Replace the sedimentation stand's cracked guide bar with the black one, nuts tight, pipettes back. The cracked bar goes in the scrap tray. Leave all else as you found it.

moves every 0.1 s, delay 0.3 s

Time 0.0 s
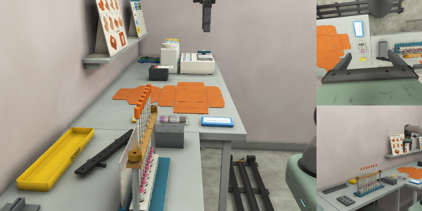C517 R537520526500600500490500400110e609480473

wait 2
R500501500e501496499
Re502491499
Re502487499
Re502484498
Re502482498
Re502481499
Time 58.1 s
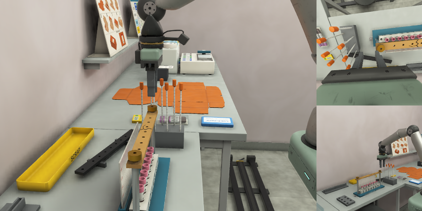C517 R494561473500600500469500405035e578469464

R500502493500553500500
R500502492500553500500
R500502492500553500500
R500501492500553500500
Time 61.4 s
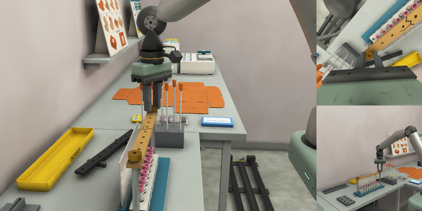C517 R494569464500600500449500414025e575471462

R499500500500447500500
R499500500500447500500
R499500500500447500500
R500500500500448500500
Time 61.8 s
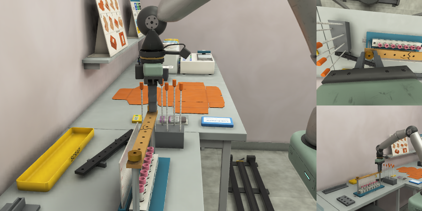C517 R494569464500600500527500404025e575471467

R500500500500448500500
R500501500500447500500
R500501500500447500500
R500501500500447500500
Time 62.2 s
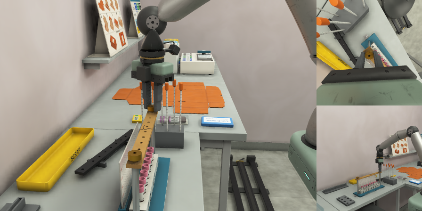C517 R494569464500600500588500452025e575471471

R500501500500447500500
R500501500500447500500
R500501500500447500500
R500501500500447500500
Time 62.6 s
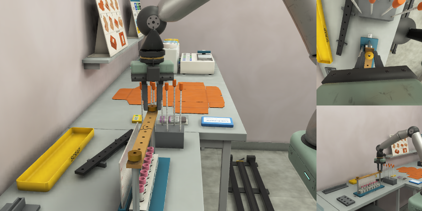C517 R494569464500600500595500531025e575472476

R500501500500459500500
R500501500500481500500
hold
R500501500500500500500
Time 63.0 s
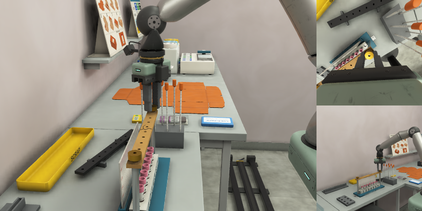C517 R494569464500600500546500589025e574473481

hold
R500501500500500500510
hold
hold
hold
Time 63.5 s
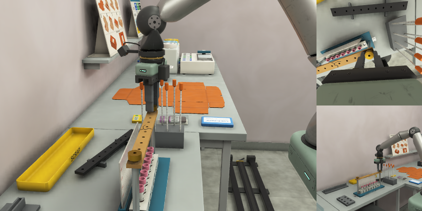C517 R494569464500600500537500593025e574473481

R500500500500513500500
R500500500500534500500
R500499499500548500500
R500499500500552500500
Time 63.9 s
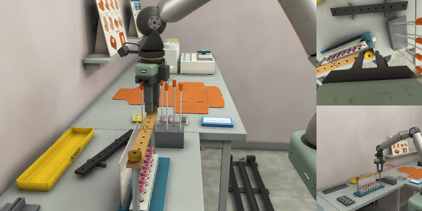C517 R494569464500600500539500592035e574473480

R500500500500553500500
R500500500500553500500
R500500500500552500500
R500500500500552500500
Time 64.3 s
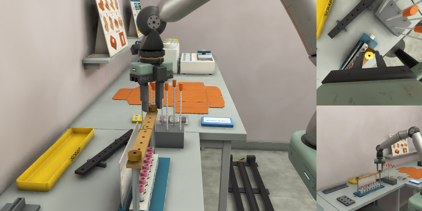C517 R494569464500600500590500544035e575472475

R500500500500553500500
R500500500500553500500
R500500500500553499500
R500500500500552499500
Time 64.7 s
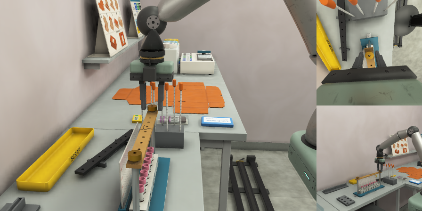C517 R494569464500600500594500466035e575471471

R500500500500552500500
R500500500500553500500
R500500500500553500500
R500500500500553500500
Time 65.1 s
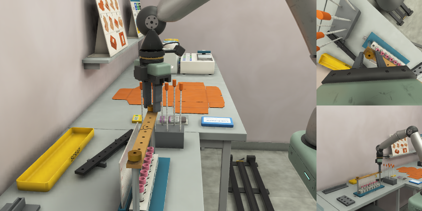C517 R494569464500600500541500409035e575471466

R500500500500553500500
R500500500500552500500
R500500500500552500500
R500500501500553500500
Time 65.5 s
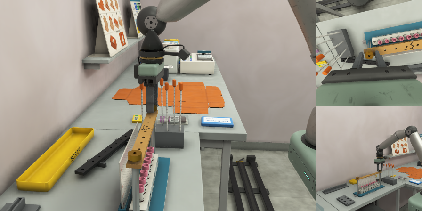C517 R494569464500600500462500408035e575471462

R500500500500553500500
R500500500500553500500
R500500500500553500500
R500500500500553500500
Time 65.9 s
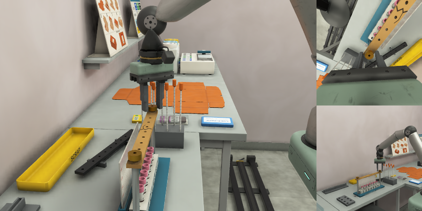C517 R494569464500600500407500464035e575471458

R500500500500552500500
R500500500500552500500
R500500500500541500500
R500500500500520500500
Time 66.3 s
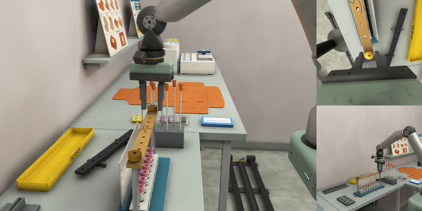C517 R494569464500600500409500542035e575471453

hold
hold
R500500500500499500487
hold
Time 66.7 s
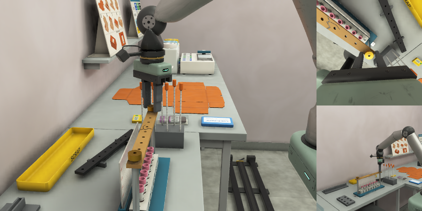C517 R494569464500600500439500579035e575472451

hold
hold
R500500500500488500500
R500500500500467500500
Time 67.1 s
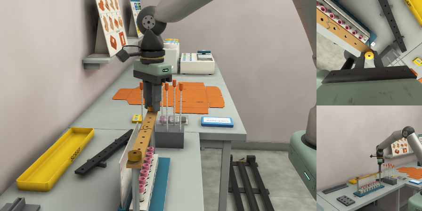C517 R494569464500600500438500579026e575472451

R500500500500452500500
R500500500500448500500
R500500500500447500500
R500500500500447500500
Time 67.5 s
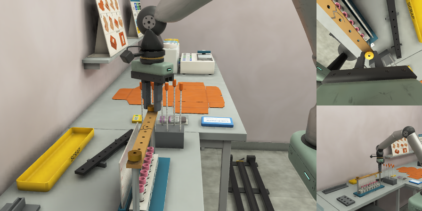C517 R494569464500600500411500545026e575471454

R500500500500447500500
R500500500500447500500
R500500500500448500500
R500500500500448500500
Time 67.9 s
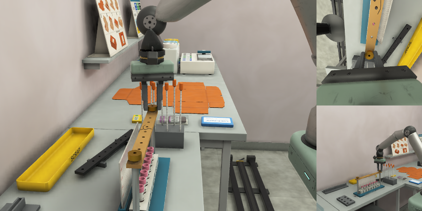C517 R494569464500600500406500467026e575471458

R500500500500447500500
R500500500500447500500
R500500500500447500500
R500500500500447500500
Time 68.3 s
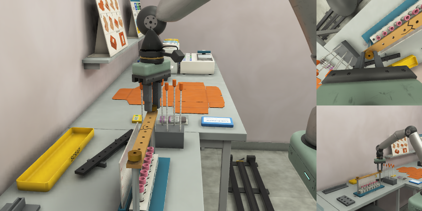C517 R494569464500600500458500409026e575471463

R500500500500447500500
R500500500500447500500
R500500500500447500500
R500500500500448500500
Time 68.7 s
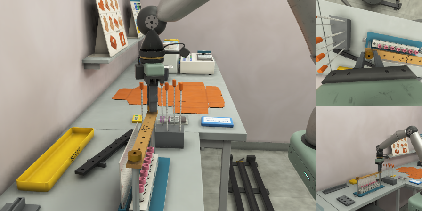C517 R494569464500600500537500407026e575471467

R500500500500448500500
R500500500500447500500
R500500500500447500500
R500500500500447500500
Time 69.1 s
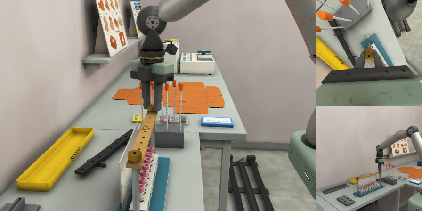C517 R494569464500600500592500462026e575471471

R500500500500447500500
R500500500500447500500
R500500500500447500500
R500500500500448500500
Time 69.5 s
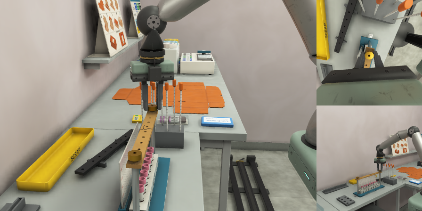C517 R494568464500600500592500540026e575471476

R500500500500459500500
R500500500500480500500
hold
hold
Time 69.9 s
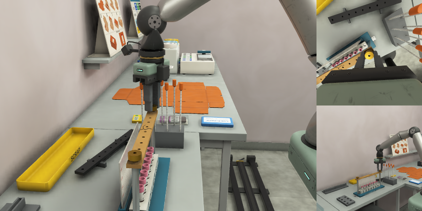C517 R494568464500600500541500591026e575472480

R500500500500501500510
R500500500500501500509
hold
hold
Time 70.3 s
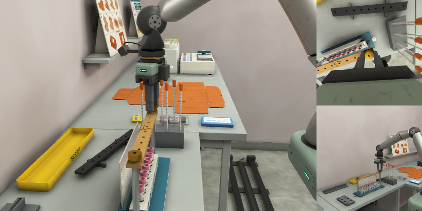C517 R494568464500600500537500593034e575473481

R500500500500503500500
R500500500500522500500
R500500500500542500500
R500500500500551500500
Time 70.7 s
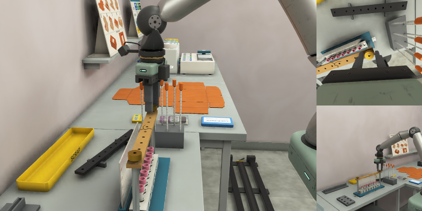C517 R494568464500600500539500592035e575472481

R500500500500553500500
R500500500500553500500
R500500500500553500500
R500500500500553500500
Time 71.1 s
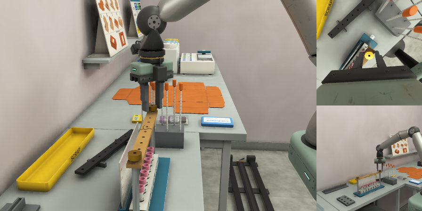C517 R494569464500600500590500544035e575472476

R500500500500553500500
R500500500500552500500
R500500500500552500500
R500500500500553500500
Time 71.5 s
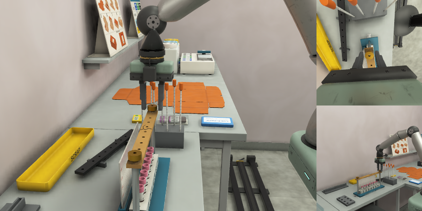C517 R494569464500600500594500465035e575471471

R500500500500553500500
R500500500500553500500
R500500500500553500500
R500500500500553500500
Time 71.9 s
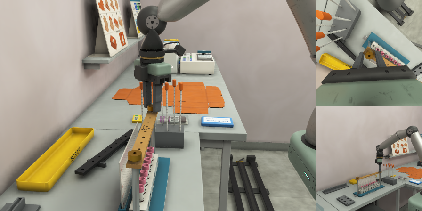C517 R494569464500600500531500405035e575471467

R500500500500552500500
R500500500500552500500
R500500500500553500500
R500500499500553500500
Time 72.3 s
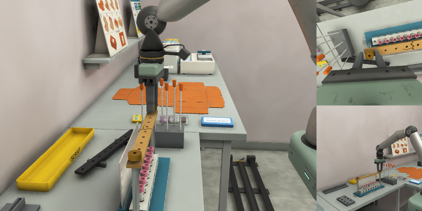C517 R494569464500600500462500408035e575471463

R500500500500552500500
R500500500500553500500
R500500500500553500500
R500500500500553500500
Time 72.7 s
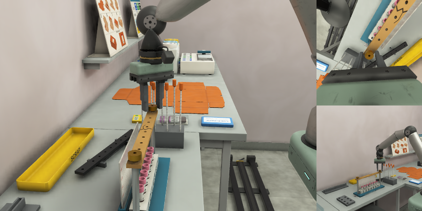C517 R494569464500600500407500463035e575471458

R500500500500553500500
R500500500500552500500
R500500500500549500500
R500500500500530500500
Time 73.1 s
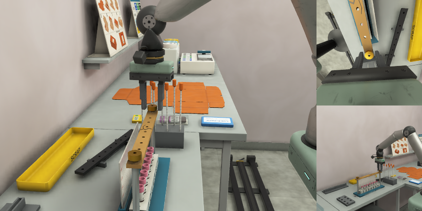C517 R494569464500600500409500542035e575471454

R500500500500510500500
hold
R500500500501500500487
hold
